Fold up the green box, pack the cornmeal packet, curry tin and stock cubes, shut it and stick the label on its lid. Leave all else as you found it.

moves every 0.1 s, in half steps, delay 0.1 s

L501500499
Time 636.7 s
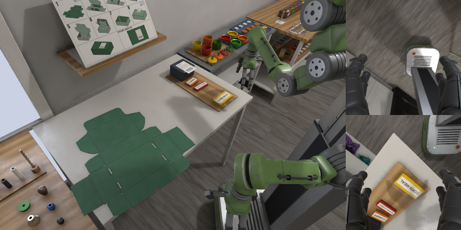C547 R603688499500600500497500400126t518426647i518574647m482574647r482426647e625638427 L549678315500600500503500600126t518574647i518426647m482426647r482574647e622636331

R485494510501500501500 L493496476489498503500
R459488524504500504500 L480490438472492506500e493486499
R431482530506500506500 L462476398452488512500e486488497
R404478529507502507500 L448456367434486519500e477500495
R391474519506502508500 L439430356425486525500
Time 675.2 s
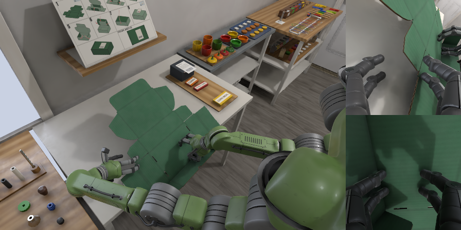C547 R526721404461584538439446557060t519462647i518538647m482537646r482463646e623658360 L460711380549554568587461469070t519543647i518457647m482457646r482543646e498656311

L549502562500496500500
L549502562
Rr500493502 L549502562500496500500r500498500
R500516506499500501500 L543502559
R497516509489500492500 L526502537r500496501
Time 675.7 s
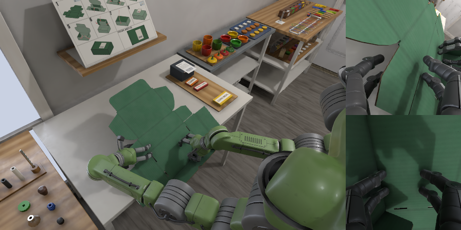C547 R526721404462584538438446558060t519462647i518538647m482538647r482463646e623658360 L473711396547555569588461471070t519543647i518457647m482457646r482545646e507660315

R494516509479500482500r500492502e458508514 L509502514e506502503
R493514510474500478500 L504506504500500500500e506506500
R494516509474500478500r500492502 L506506500496502501500r500500499
R496516507474500475500 L504502499494502503500r500501499
R497518506473500473500 L504500496494502503500r500501500
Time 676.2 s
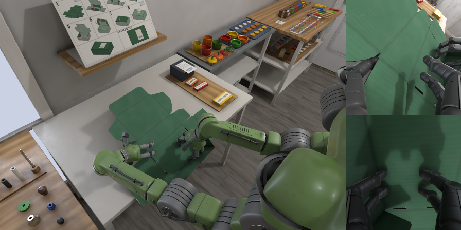C547 R525721405479595521431470566058t519462647i518536646m482536646r482461647e612657364 L475712399547556568588461471070t519543647i518457647m482457646r482542646e510661317

R499520504473500473500i500502501 L506500497496504504500
R500522503473500473500i500503501m500504501r500495501 L506500497496504504500i500503500
R501524501471500472500i500504502r500499500 L503498497496504504500i500505500m500500501
R503524500473498473500i500505502m500505502r500501500 L506496497497504506500i500507500
R504524499480498480500m500505502r500504499 L516494496502510513500i500508500
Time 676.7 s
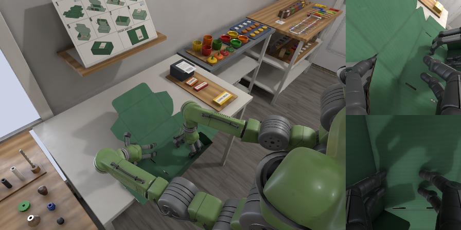C547 R523722406503600498428503569058t519462647i518536645m482536646r482456648e591650375 L477713398548561563588462470074t519543646i518453647m482457647r482543647e511660317

Ri500505502m500506502r500505498 L525494491510520518500i500508499
Rr500505499 L528500483519526521500i500510499
Ri500507503m500508502 L525506480524530521500i500513500
Rr500501500 L521512479524532521500i500516500m500501499
R508524491i500506503m500508502 L518518479523532522500i500517500m500502499
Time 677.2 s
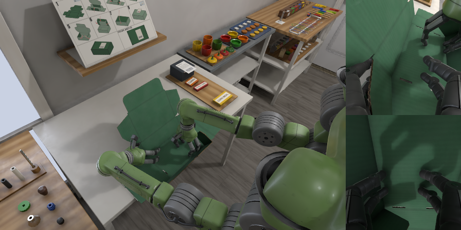C547 R523722407505600496428506569059t519462647i518537646m482536646r482462647e589649376 L481713393550559563584485448078t519543646i518449646m482455647r482543647e515664314

Ri500506503m500508502 L514522483521528521500i500519500
Ri500507503m500508502 L511528486519524521500i500518499m500503500
L508532491516514518500i500517499
Ri500507502m500509502 L506534494511506514500m500501500
L504526496506502508500m500499500
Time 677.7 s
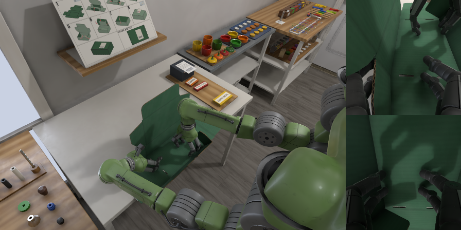C547 R523721406504600496428506569059t519462647i518538647m482537647r482462647e589649376 L483717391550557565575508435069t519543646i518458646m482458646r482543647e516668312

Lm500499500
Rm500508501
Rm500508501 Li500510499
R503518497 L504520496499504501500i500509500
R499482507493500499500e499506507 L503520500499506501500e501502499
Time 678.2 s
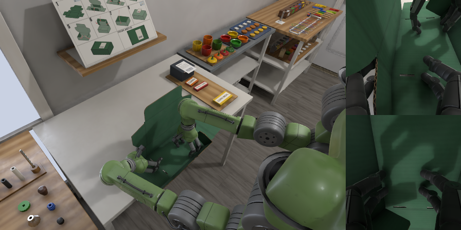C547 R524721406505600496428506569061t519462647i518539647m482538647r482462647e589649376 L483718391549557566575510435067t519543647i518460646m482457646r482543646e517668312

R495440520494500506500i500505501 L504522504499508501500i500508500
R490406530496500513500i500499499m500499499 L506522503i500506500r500497501
R497402534496502516500i500495499m500494499 Li500505500r500495501
R514418542490504521500i500495499m500494499 L510522493501504504500i500504500r500492501
R533440552483508526500i500497499 Lr500491501
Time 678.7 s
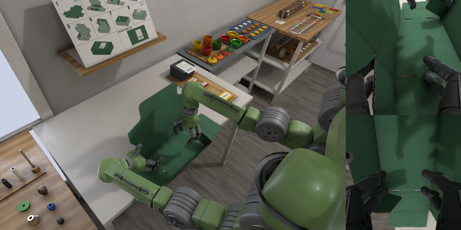C547 R522702413494599492428501569062t519462647i518540647m482541647r482462647e592645378 L482718392552557564574509433067t519543647i518460647m482457646r482548646e514667313

R553462566475512531500 Li500504500r500491501
R566478576469514534500m500499500 Lr500491501
R566492581468516536500 Li500505500r500490501
R559504583468520538500 Li500505500
R545522583472522540500 Lr500489501
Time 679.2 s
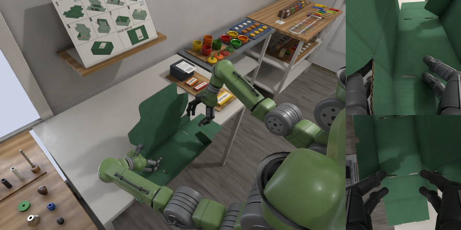C547 R538695434457585469440499580060t519462647i518538647m482539647r482462647e606647388 L482718392552557564573508432069t519543647i518458647m482457646r482546646e514667314

R529540582475524540500 Li500504500
R515556585478526540500 Lr500488501
R505566586479526538500
R496568583482528538500 Lr500487501
R485564578483526537500
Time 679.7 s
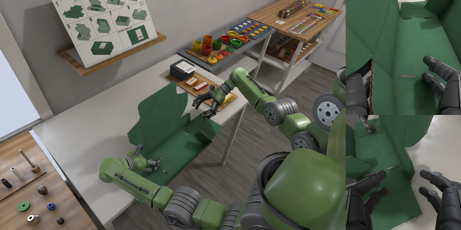C547 R541706455425557466458499591060t519462647i518538647m482539647r482462647e610654402 L482718392552557563573508432070t519543647i518457647m482457646r482546646e514667314

R460552567488522530500 Lr500486501
R435538551492518523500 Lr500486501
R424526518494508517500 Lr500485501
R428518485497498511500
R447510459500486506500 Lr500484501
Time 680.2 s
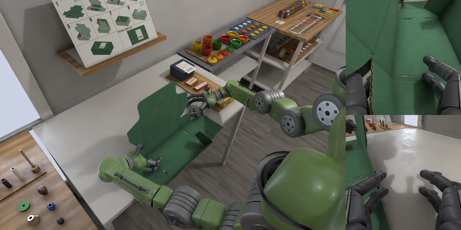C547 R528716468410533473471501596060t519462647i518538647m482539647r482462647e605657420 L482718392552557563573508432071t519543647i518457647m482457646r482546647e514667314

R473504445500474503500
R499502438499466501500 Lr500483500
R516502435500464500500 Li500506500r500483500
R509502428499476501500t500499500e507552448
R489502422497490503500e516588409 Lr500483500
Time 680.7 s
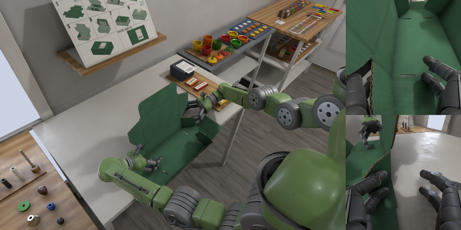C547 R525717450419530450447500585058t519464647i518538647m482539647r482462647e600660419 L483718392553557563573508432070t519543647i518457647m482457646r482545647e514667314

R467504422496510507500 Lr500482499
R447500440496526510500t499497500
R443502464496530507500t499497500 Lr500482499
R446500489499524504500 Lr500482499
R465502502499514501500 Lr500482499
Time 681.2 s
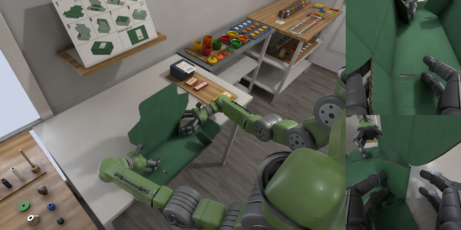C547 R513717437410525464462500593061t518461647i518538647m482538647r482462647e603675397 L483718392553557563573508432071t519543647i518456647m482457646r482544647e514666314

R486502503499506501500
Rt501500500 Li500507500r500481499
hold
R503500503t501497500i500503500m500503500r500497500
R531498520501492499500t500491500i500509500m500508500r500492500 L504520499r500480499
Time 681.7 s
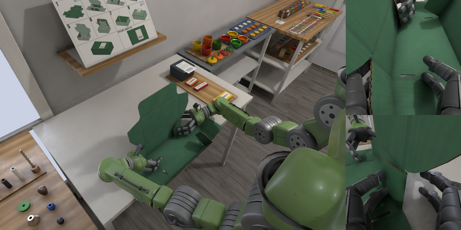C547 R512717438409524466465500594062t518460647i518538647m482539647r482462647e603675397 L483718392553557563573508432071t519543647i518456647m482457646r482544647e514666314

R564496540501484496500t500484500i500514500m500513500r500487500 Li500508499
R574492556501484493500t500478499i500517500m500517500r500483500
R568488559503490491500i500518500m500518500r500482500
R557490539504494493500t500489500i500518499m500518499r500482499
R545494514504494496500t500489501i500518499m500518499r500482499
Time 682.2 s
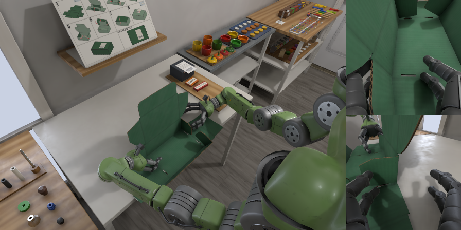C547 R528715450414529458456500590108t519436646i518560647m482560647r482440647e605669408 L482718392552557563573508432070t519543647i518457646m482457646r482542647e514666314

R538498495504492499500t500487498i500517496m500518496r500482496
R537500488503490500500t500485494i500517493m500517493r500483493 Lr500483499
R535500484501490501500t500484490i500517489m500517489r500483489 Li500508500
R532500479501490504500t500482487i500519488m500519488r500481488 Lr500484499
R529504459503490506500t500483487i500518488m500518488r500482488
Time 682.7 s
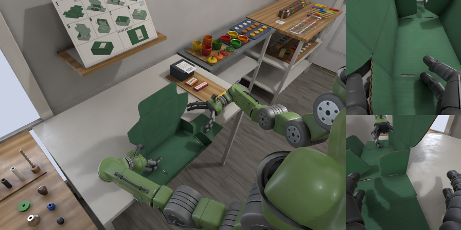C547 R539715447418530451448497585126t519411637i518590636m482590637r482410637e610669408 L483718392552557563573508432071t519543647i518457646m482457646r482542647e514666314

R524508439501488507500t500488490
R512510425500486508500
R501510422500488508500 Lr500485499
R482508432500492506500
R467506445
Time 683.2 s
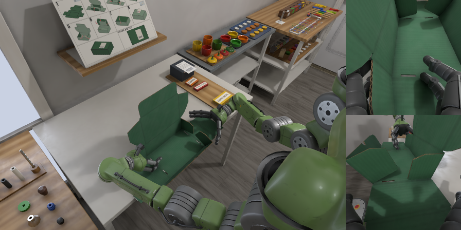C547 R541717428421526444441492580126t519399627i518601630m482602629r482399629e612675394 L483718392552557563573508432071t519543647i518457647m482457646r482542646e514666314

R462502465497498500500 Lr500486499
R460500483496498499500
R463496503494498494500
R469494514493498493500
R476494513494492494500 Lr500487500
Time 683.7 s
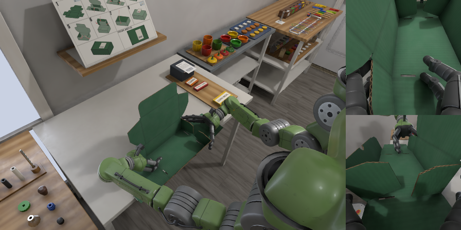C547 R532717425423526441439497579126t518399627i518601630m482602629r482399629e608674395 L483718392552557563573508432070t519543647i518457647m482457646r482542646e514666314

R480496500496486496500 Li500508500
R483496494499482496500t500501500
R484496493500482497500 Lr500487500
R489496494
R497498497500496500500
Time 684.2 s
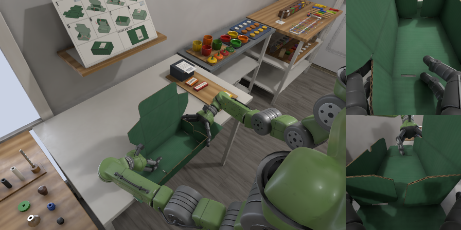C547 R528716424433526431428500570126t518400627i518601630m482602629r482399629e602669404 L482718392552557563573508432070t519543647i518457647m482457646r482542646e514666314

R499500499 Lr500487500
Rt500499500 Lr500488500
Rt500501502i500497502m500498502r500503502
R501500499t500501501i500491505m500491505r500509505
Rt500501500i500487508m500487508r500513508
R500502497i500501499m500488507r500499499
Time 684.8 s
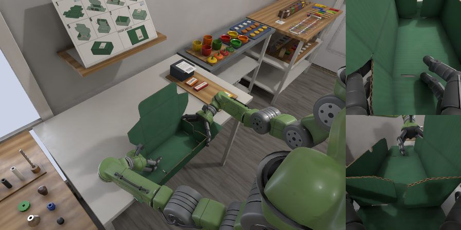C547 R528716423433526430428499569126t518399628i518597632m482599631r482402631e601669404 L482718392552557563573509432070t519543647i518458647m482457646r482542646e514666314

R500502497t500499499m500489507r500497498 Lr500489500
R500502497t500505504i500492505m500497502r500508505 Li500505499
R500500497t500510507i500482510m500490505r500518510 Li500504499
Rt500514509i500475512m500482507r500525512
Ri500478510r500522511 Li500502500r500490501
